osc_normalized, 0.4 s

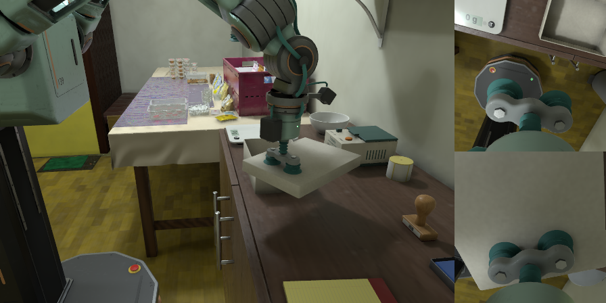R 605 -348 119, -1 0 -100, 57 -82 -1, 0. L 561 -39 318, 0 0 -100, 0 -100 0, 40. Camera 458 -857 368, 8 92 -39, 100 -10 -2

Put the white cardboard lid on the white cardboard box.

[0.042, 0.248, -0.001, 0.006, 0.004, 0.451, 1.00, 0.000, 0.000, 0.000, 0.000, 0.000, 0.000, -1.00]
